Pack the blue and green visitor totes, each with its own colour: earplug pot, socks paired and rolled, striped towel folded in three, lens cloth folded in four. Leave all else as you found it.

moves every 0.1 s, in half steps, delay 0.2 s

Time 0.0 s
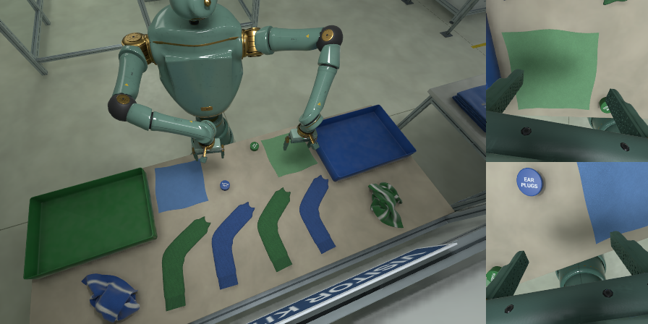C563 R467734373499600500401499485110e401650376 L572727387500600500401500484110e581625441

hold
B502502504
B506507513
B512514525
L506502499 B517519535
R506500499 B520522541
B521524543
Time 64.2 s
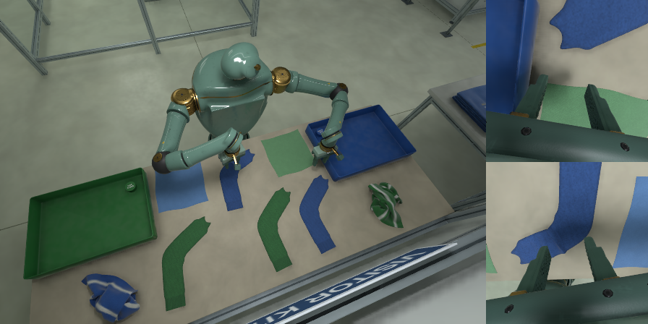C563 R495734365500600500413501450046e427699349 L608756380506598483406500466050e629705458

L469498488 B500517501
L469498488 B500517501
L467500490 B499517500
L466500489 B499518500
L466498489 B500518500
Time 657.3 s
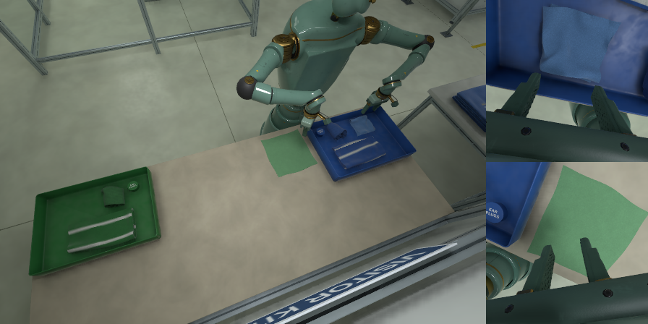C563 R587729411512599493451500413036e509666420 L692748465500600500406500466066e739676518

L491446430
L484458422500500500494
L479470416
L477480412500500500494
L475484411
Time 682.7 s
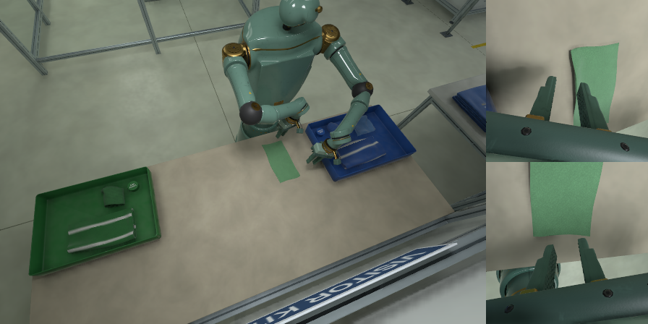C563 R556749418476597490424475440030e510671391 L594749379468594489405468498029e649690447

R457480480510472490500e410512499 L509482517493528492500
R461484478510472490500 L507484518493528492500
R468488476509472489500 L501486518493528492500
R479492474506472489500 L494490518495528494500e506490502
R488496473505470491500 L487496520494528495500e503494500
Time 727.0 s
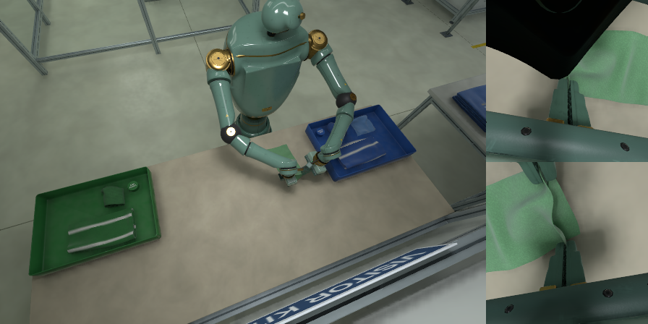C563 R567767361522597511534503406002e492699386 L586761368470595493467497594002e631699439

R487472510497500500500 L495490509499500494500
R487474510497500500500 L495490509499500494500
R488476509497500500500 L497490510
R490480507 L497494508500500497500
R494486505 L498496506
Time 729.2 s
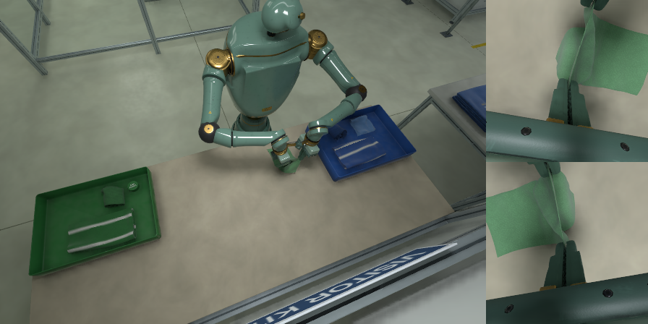C563 R558746376529596496532487406002e469691381 L580747384491598483465513593002e640690442

R484498538489502494500 L489500534489500491500
R485502536488502493500 L489504534489500491500
R486504535488502493500 L490506533489498491500
R488504529491502495500 L492504527492498494500
R493502520492500497500 L495504519494500495500
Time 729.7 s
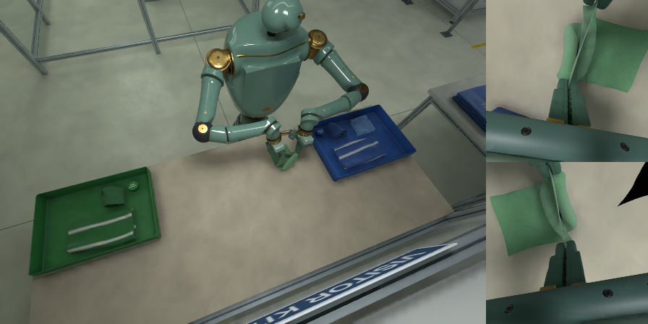C563 R554745386535593486530475408002e463692383 L577746393498596472466525591002e642690443

R495502509 L500502510
hold
R497500500
hold
hold
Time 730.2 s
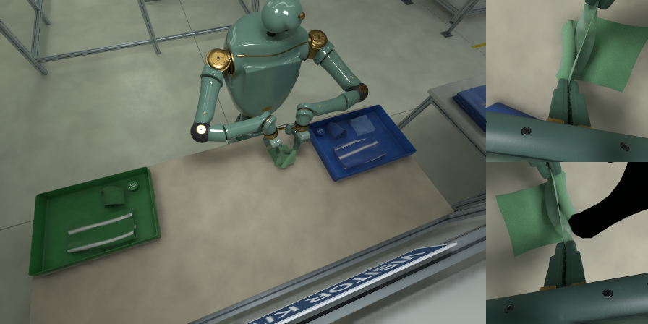C563 R552746390538591481528469409002e461694384 L576747397500595467466531589002e642691444

R496502505 L499502504
R494506511497502500500 L497506510498500499500
R490510520494502501500 L494510521495500496500
R487514530491502498500 L491514531492498497500
R483518535491500498500 L489518537491498495500
R484522538491500498500 L491520538491500495500
R484524533491502498500 L490524535492500497500
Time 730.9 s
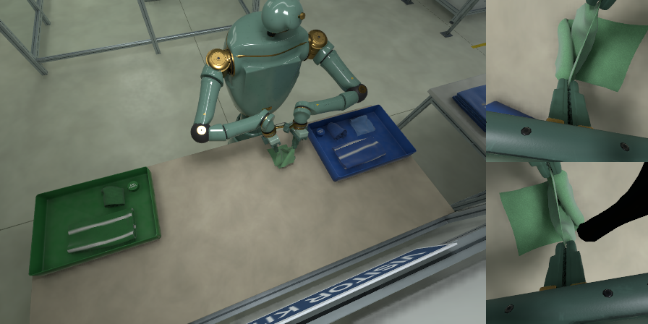C563 R551747394539590478527466410002e461697385 L574749401501593464466534588002e642692444

R486528532491502498500 L493530532492500497500
R486534527491502498500 L492532530492500497500
R488536526490502500500 L494534528492500497500e492526507
R489536524492502501500 L495536526494500498500
R490536523494500501500 L499536522495500496500
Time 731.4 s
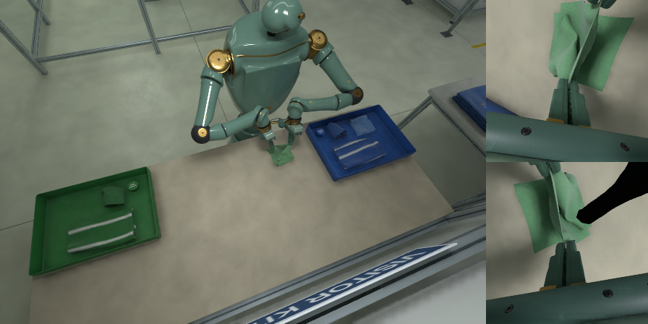C563 R547754403541587471525459412002e460704389 L571755409503590457467542585002e641699447

R491536515494500501500 L499536517497498498500
R491536511 L499534512497498498500
R494536508 L501536508
R494536508499502502500 L502534507
R494530505 L502530507500500497500
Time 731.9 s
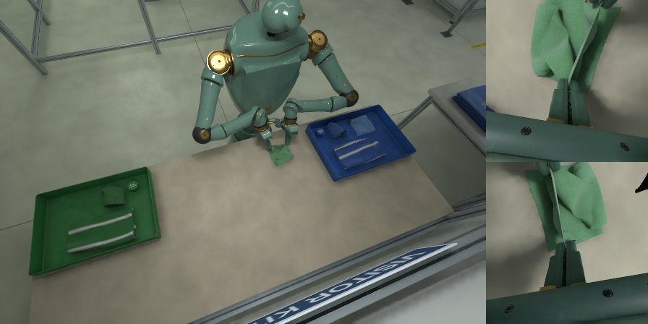C563 R546763408541585466524454414002e459712393 L570763414504588453467546582002e639705449

R495522504497500500500 L501522506
R494514501 L502512504
hold
hold
hold
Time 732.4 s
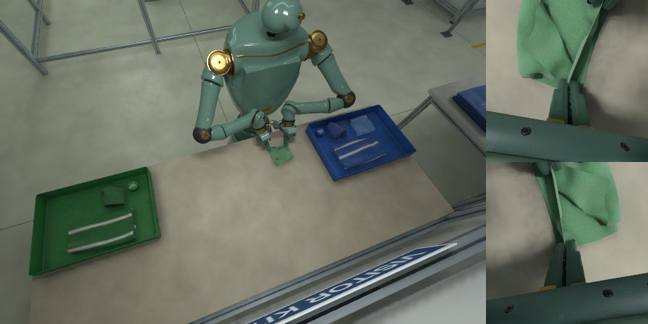C563 R545770410541584465524453415002e459715395 L569769416504588452467547582002e638709451

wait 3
R496500499500500503514
R496500499500500503507
R498500499500500500496
hold
hold
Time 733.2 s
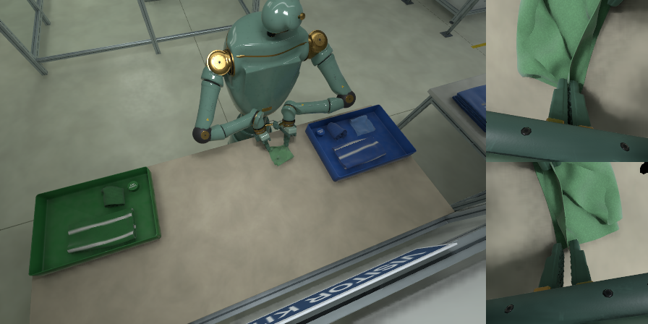C563 R545770410541585466524454415007e459715395 L570770416505588452467547582002e638709451

hold
L500500500
hold
R502498501499500502505
hold
R500500500500500500500
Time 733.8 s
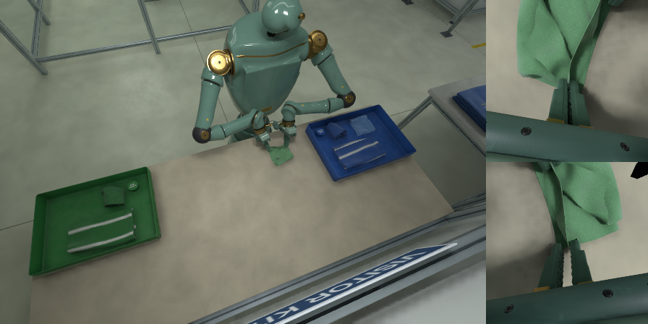C563 R545770409541584466524454415011e458715395 L570770416505588452467547582002e638709451

R499498502
R498496503
R497492508e501496498
R495486514e501496498
R495480514502500501500
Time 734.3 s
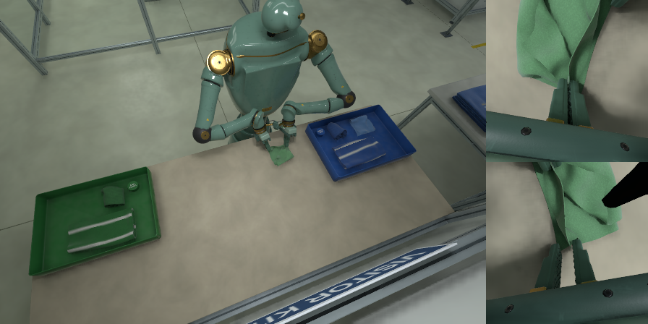C563 R545770410541585465524454415016e459715395 L570770416505588452467547582002e638709451

R493476512506500502500
R494464501514498505500
R496454489520498507500
R501450478525496509500
R504452472527496511500
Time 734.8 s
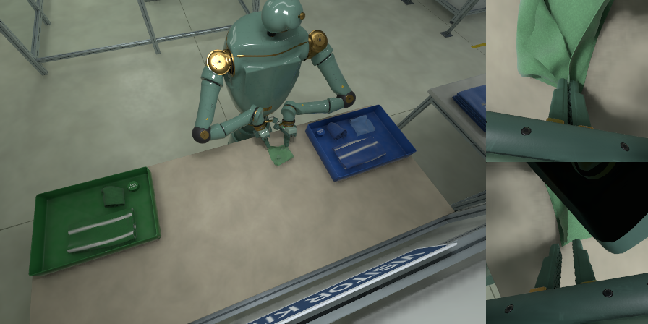C563 R543764412539587470525458413016e458712394 L570770416505588452467547582002e638709451

R508462463527496514500
R514470455527496514500
R519476452527496514500
R519478452526496512500
R515482461523498510500
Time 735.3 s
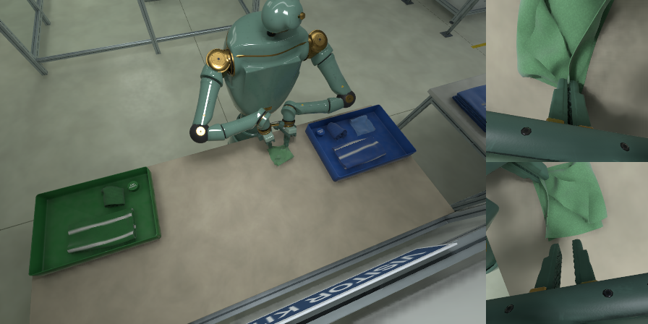C563 R545754404530595492531482407016e459699386 L570770416505588452467547582002e638709451

R511488473515498507500
R505494486
R501496496502500501500
hold
hold
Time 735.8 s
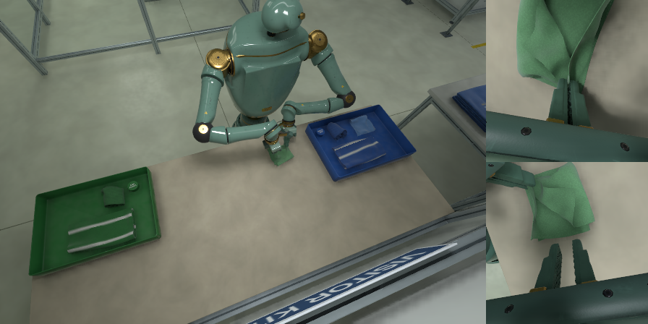C563 R548750395523597508534500406016e464693383 L570770416505588452467547582002e638709451

hold
hold
R499500502
R499502502
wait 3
R504500501503496500503
R510500500507490500495
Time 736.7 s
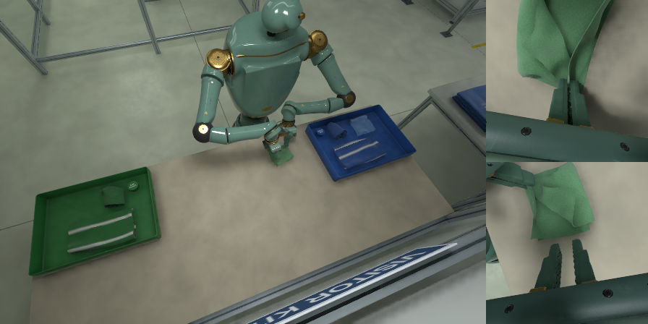C563 R548750395523597508534500406016e464693383 L570770416505588452467547582002e638709451

R520502500510482503495
R526502499513476503500
R528504499516472502495
R528504499516472502500
R528504499516472505500
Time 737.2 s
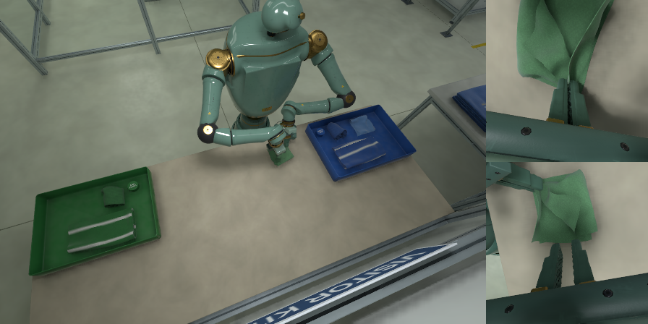C563 R552751395519596519547508412014e469693382 L570770416505588452467547582002e638709451

R530502498516472505497
R530502498516472502500
R528504499516472502497
R529508502515474504500
R533512503513474503500
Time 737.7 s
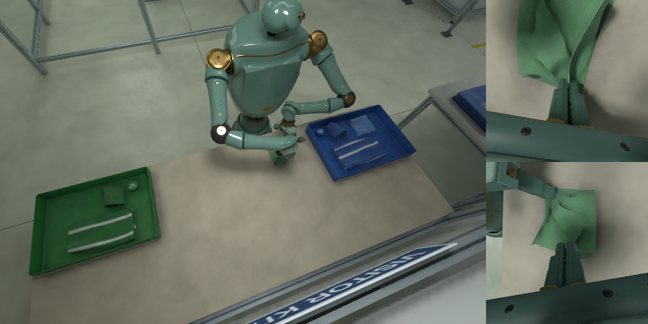C563 R560752394508592537567522429000e482694382 L570770416505588452467547582002e638709451

R538520509513476503500
R540526513513478503500
R540530513512478501500
R539530512512480501500
R530530513509484502500
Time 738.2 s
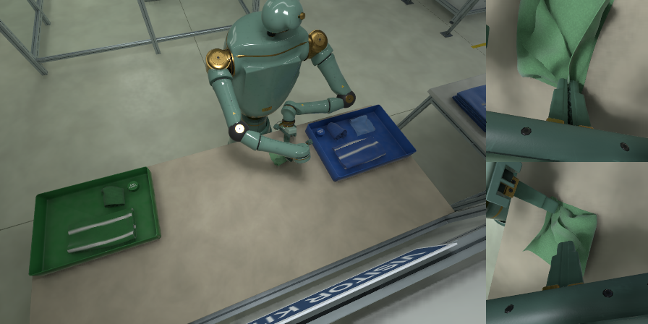C563 R569757396496587550580533450000e501696387 L570770416505588452467547582002e638709451

R520528510504490501500
R510528507
R502528504
R499528502
R500524503
